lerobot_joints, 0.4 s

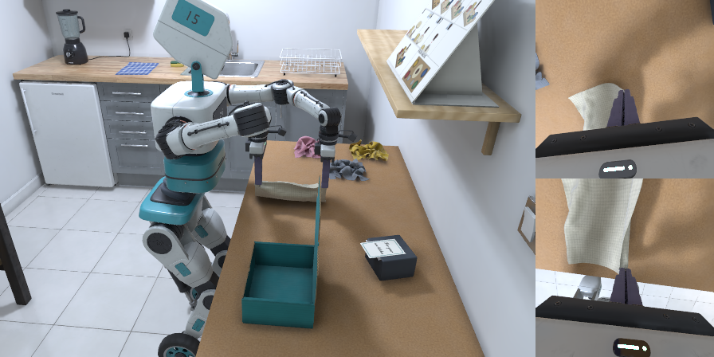R joints 115 22 -105 127 107 -72 97, 291 -51 914, 0 0 -100, 3 -100 0, 2. L joints 99 -5 -99 53 103 -88 58, 536 -43 914, 0 0 -100, 3 -100 0, 2. Torso joints 312. Base. Camera 515 -1454 1673, -12 88 -47, 99 14 0
{"right_j1.pos": 115.3, "right_j2.pos": 21.8, "right_j3.pos": -105.0, "right_j4.pos": 126.8, "right_j5.pos": 106.6, "right_j6.pos": -72.3, "right_j7.pos": 97.4, "right_grip.pos": 1, "left_j1.pos": 98.9, "left_j2.pos": -4.5, "left_j3.pos": -99.1, "left_j4.pos": 53.0, "left_j5.pos": 103.0, "left_j6.pos": -87.6, "left_j7.pos": 58.5, "left_grip.pos": 1, "t1.pos": 311.7, "forward.pos": 0.0, "left.pos": 0.0, "turn_left.pos": 0.0}

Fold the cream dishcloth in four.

{"right_j1.pos": 118.0, "right_j2.pos": 23.0, "right_j3.pos": -101.1, "right_j4.pos": 125.5, "right_j5.pos": 111.8, "right_j6.pos": -75.9, "right_j7.pos": 95.5, "right_grip.pos": 1, "left_j1.pos": 101.5, "left_j2.pos": -5.0, "left_j3.pos": -97.0, "left_j4.pos": 51.3, "left_j5.pos": 103.9, "left_j6.pos": -91.0, "left_j7.pos": 57.7, "left_grip.pos": 1, "t1.pos": 311.7, "forward.pos": 0.0, "left.pos": 0.0, "turn_left.pos": 0.0}
